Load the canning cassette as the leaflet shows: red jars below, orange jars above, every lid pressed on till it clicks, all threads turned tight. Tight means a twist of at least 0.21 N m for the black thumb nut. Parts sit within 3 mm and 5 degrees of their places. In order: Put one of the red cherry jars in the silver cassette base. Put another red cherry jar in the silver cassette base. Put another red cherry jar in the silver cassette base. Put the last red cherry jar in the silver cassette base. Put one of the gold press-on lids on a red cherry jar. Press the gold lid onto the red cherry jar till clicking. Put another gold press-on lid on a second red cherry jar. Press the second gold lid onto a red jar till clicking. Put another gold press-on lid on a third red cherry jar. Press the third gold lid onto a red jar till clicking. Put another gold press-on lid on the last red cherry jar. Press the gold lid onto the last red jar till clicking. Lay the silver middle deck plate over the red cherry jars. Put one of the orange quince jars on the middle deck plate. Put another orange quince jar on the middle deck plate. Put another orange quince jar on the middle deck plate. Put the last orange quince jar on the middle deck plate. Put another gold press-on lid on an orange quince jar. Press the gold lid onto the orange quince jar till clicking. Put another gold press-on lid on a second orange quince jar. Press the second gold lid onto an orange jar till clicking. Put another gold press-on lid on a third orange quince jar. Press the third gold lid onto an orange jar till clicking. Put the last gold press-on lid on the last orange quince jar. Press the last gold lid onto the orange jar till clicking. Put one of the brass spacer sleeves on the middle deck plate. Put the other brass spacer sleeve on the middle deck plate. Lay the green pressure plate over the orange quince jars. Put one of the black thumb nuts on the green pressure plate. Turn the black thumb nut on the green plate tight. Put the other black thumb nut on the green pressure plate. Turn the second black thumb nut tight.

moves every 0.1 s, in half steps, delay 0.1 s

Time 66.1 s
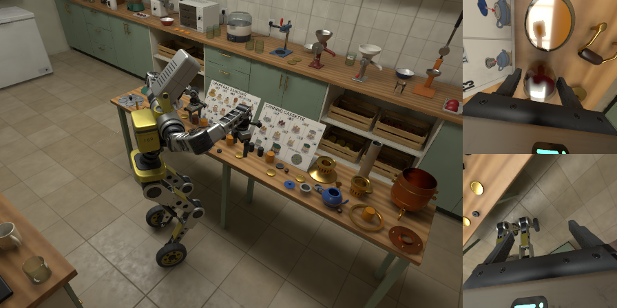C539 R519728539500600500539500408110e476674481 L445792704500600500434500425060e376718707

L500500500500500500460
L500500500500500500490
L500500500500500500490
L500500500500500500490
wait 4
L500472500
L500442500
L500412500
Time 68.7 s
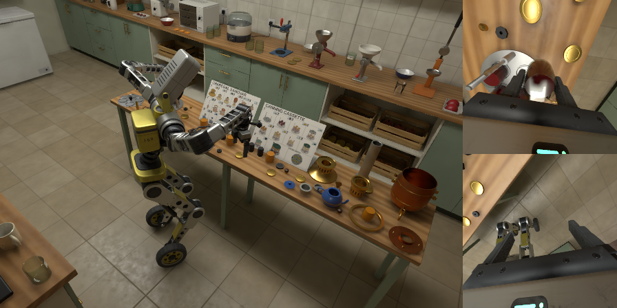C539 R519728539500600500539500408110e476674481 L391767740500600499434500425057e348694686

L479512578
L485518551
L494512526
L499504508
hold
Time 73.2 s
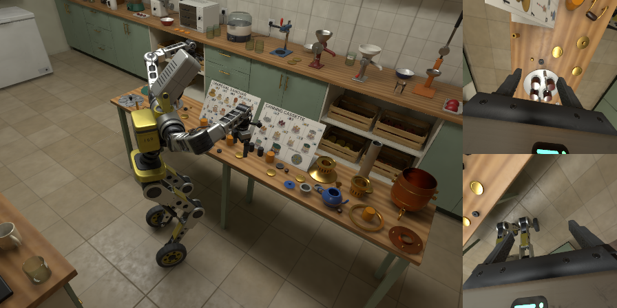C539 R519728539500600500539500408110e476674481 L439726743499600500433500425071e382683702

L500500500
hold
B500500498
B500500491
B500500482
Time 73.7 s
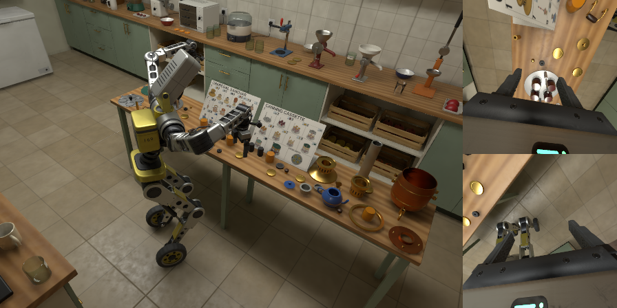C539 R518728539500600500539500408110e475674481 L439726743500600500433500426071e383683702

B500500472
R500500498 L502500500 B500500464
B500500455
L502498498 B500500447
L502498498 B500500440
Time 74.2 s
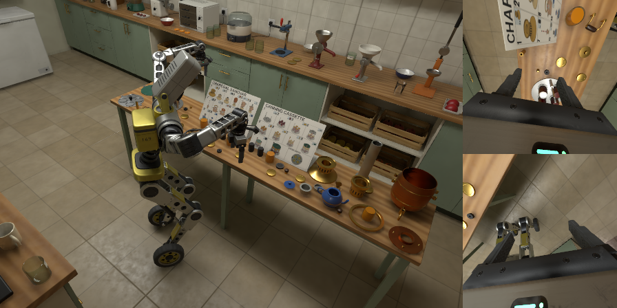C539 R512728525500600500527500404110e460675472 L460726738500600500424500435071e401683705

L502500498500502500500 B500500434
R498500500 B500500428
B500500423
R498500498 B500500420
B500500419
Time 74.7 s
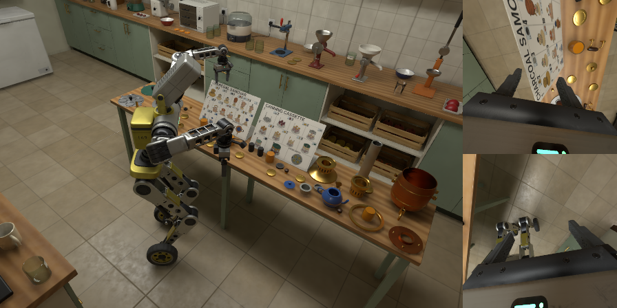C539 R494728500500600500501500400110e429675462 L500726719500600500409500458071e435683702

B500500418
B500500417
B500500418
B500500421
B500500424
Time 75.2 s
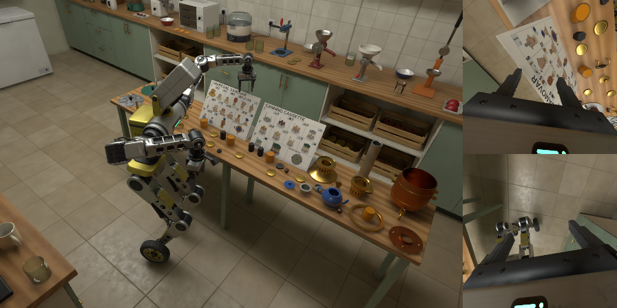C539 R466728479500600500471500404110e392675462 L537726686500600500401500487071e470683689

B500500428
B500500434
R502500500 B500500441
B500500448
L500500502 B500500455
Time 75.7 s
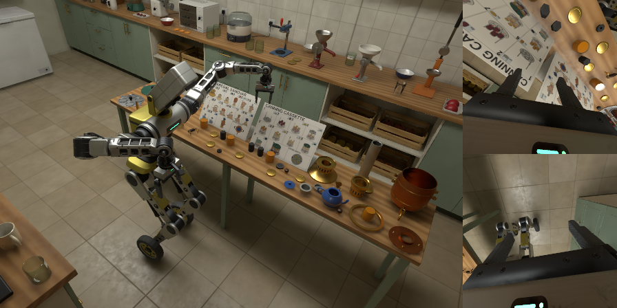C539 R439728468500600500448500415110e365675470 L559726651500600500401500512071e494683672

B500500464
B500500473
L500500502 B500500482
R502500500 L500500504 B500500491
B506500498
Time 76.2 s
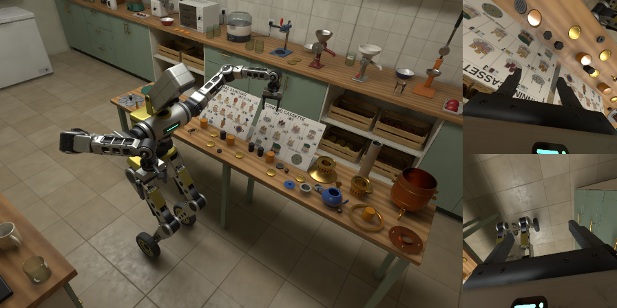C539 R427728465500600500439500421110e355675474 L566726635500600500403500522071e502683664

L500500500500498500500 B520500501
B536500500
B548500499
L502502498 B555500499
B556500500
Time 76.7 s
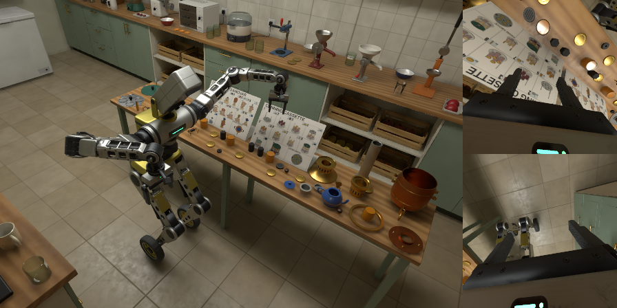C539 R440728456500600500439500421110e371675463 L579726625500600500402500522071e517683653

B551500500
B541500500
B527500499
B511500500
hold
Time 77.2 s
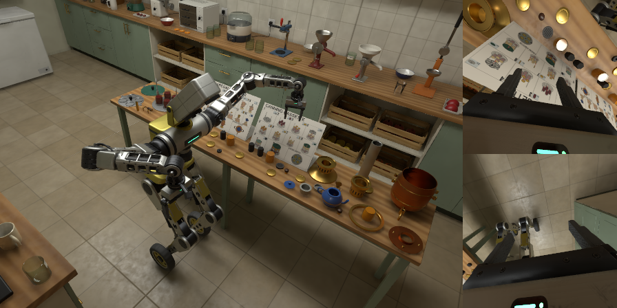C539 R457728442500600500439500421110e386674451 L597726611500600500402499522071e532683641

R498498504
hold
hold
hold
hold
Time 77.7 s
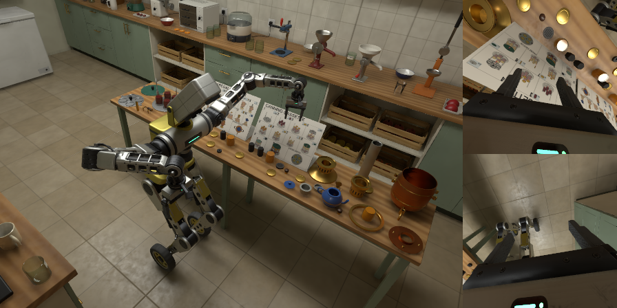C539 R457728443500600500439500421110e385674451 L596726612500600500402500522071e531683642

L510498477
L521498452
L529506426
L534520413500498500500
L537538409
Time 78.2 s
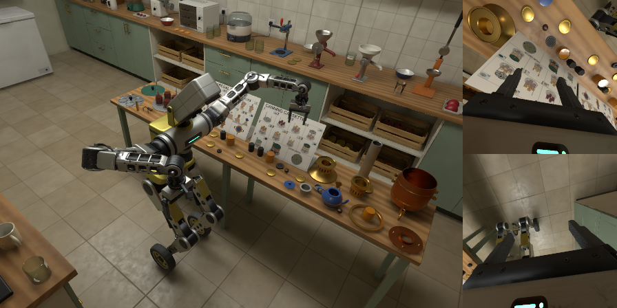C539 R457728443500600500439500421110e385674451 L601727598499600501402499521071e538678630

L534556413
L531570425498500498500
L526582436
L523590446
L521594452
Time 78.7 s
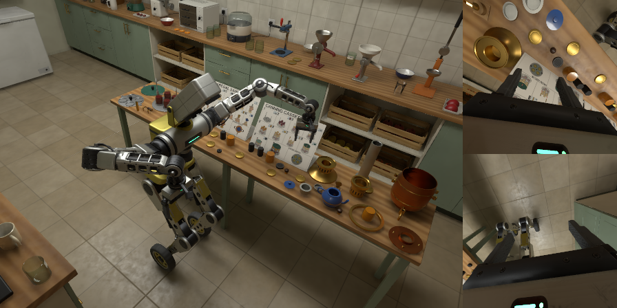C539 R457728443500600500439500421110e385674451 L609746579500600500402500521071e547682614

L518598455
L518598459
L516598461500498500500
L515594465
L510578477
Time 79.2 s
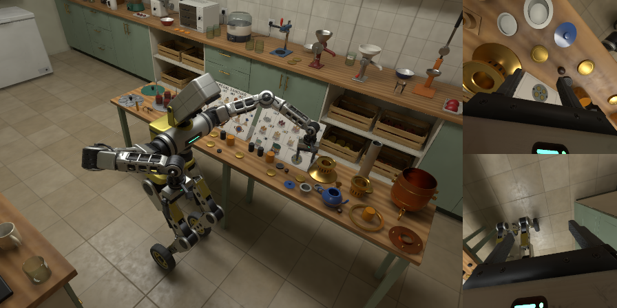C539 R457728443500600500439500421110e385674451 L613772568499600501402499520071e555694601

L505556488e507518470
L503528494498500498500e502500476
L502508498
hold
hold
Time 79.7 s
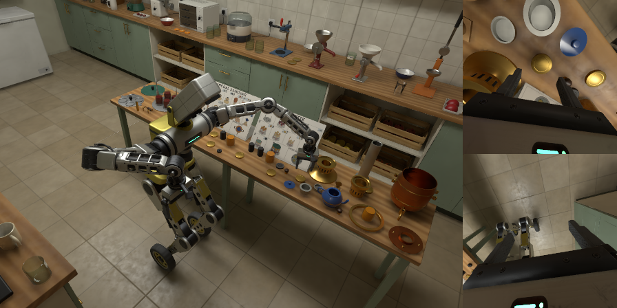C539 R457728443500600500439500421110e385674451 L614780566500600500402500520071e556696597

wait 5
L498500502
hold
hold
hold
L500476500
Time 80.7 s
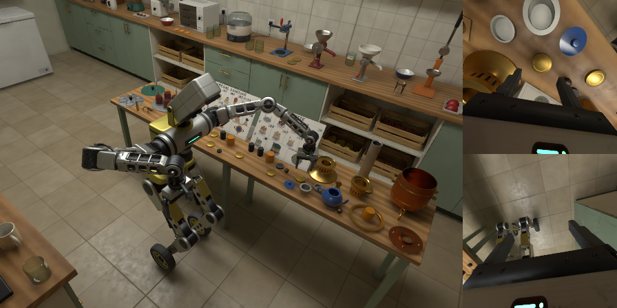C539 R457728443500600500439500421110e385674451 L614780566500600500402500520071e555696597

L494452501
L467444507
L436454516
L412480522
L399504523
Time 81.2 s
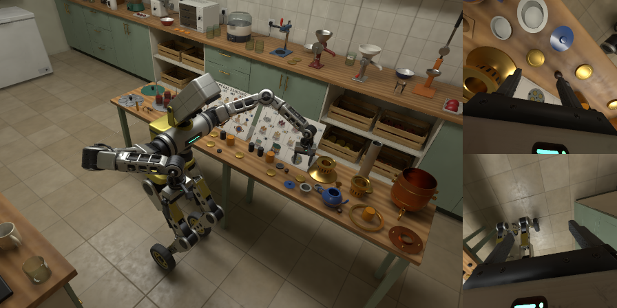C539 R457728443500600500439500421110e385674451 L605769569500600500402501520071e549683608

L395518522
L395518522
L397522523
L406528521
L434536516
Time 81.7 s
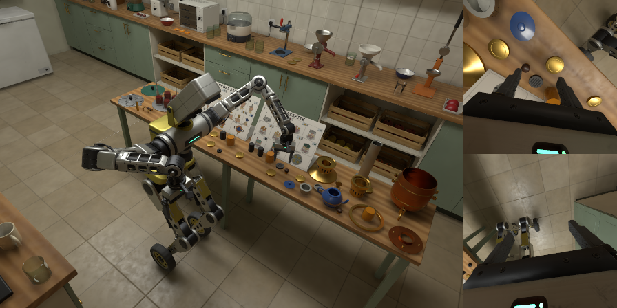C539 R457728443500600500439500421110e385674451 L577774575501600500402501520071e541674620

L463538509
L486526503
hold
L500500500
hold
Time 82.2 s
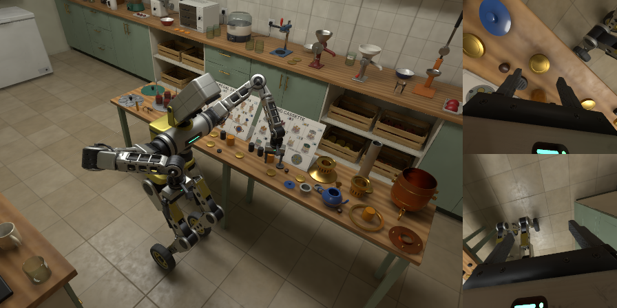C539 R457728443500600500439500421110e385674451 L570780577500600500402500520071e541675619

hold
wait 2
L502522500
L502548500
L502570502
L502576500
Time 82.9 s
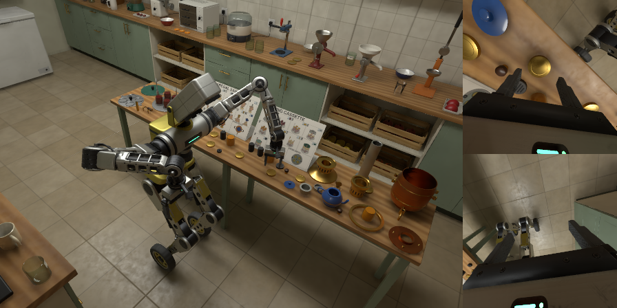C539 R457728443500600500439500421110e385674451 L571789577500600500402500520071e545679616

L502566500
L500546500
L500522500
hold
hold
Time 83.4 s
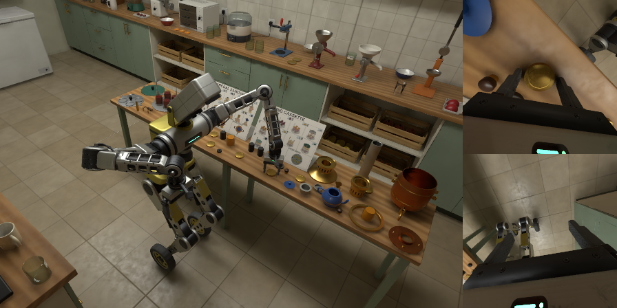C539 R457728443500600500439500421110e385674451 L571800577500600500402500520071e550685611

L500498500500500500460
L500500500500500500460
L500500500500500500460
L500500500500500500490
L500500500500500500490
L500500500500500500490
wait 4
L500474500
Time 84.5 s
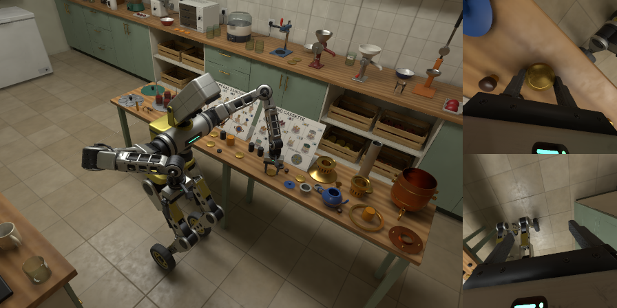C539 R457728443500600500439500421110e385674451 L571799577500600500402500520057e549685612

L500446502
L497420506e465454533
L499404512
L498398526502496500500
L494404542502494500500
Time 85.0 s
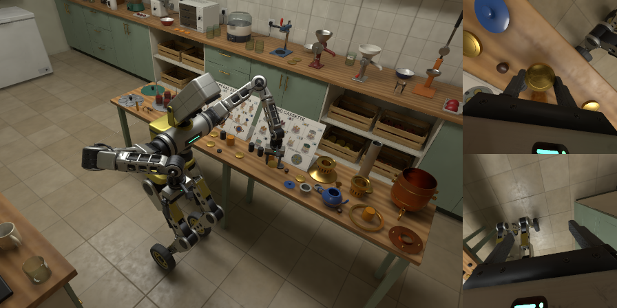C539 R457728443500600500439500421110e385674451 L571778580501600500402501519057e539674622

L492414560500492502500
L493422574500492502500
L492430584502490502500e425476553
L492434588502488500500e424474541
L492434588502488500500
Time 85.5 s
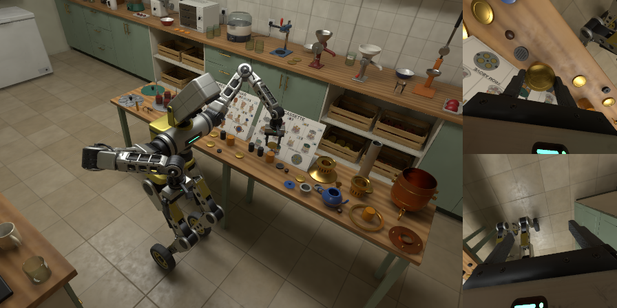C539 R457728443500600500439500421110e385674451 L569758599500600499401500510057e519667638

L492434590502490500500e428494541
L491436592502490500500e432506542
L491438592502488500500e438516542
L491440594502488502500e444520539
L491444596502488502500e452528538
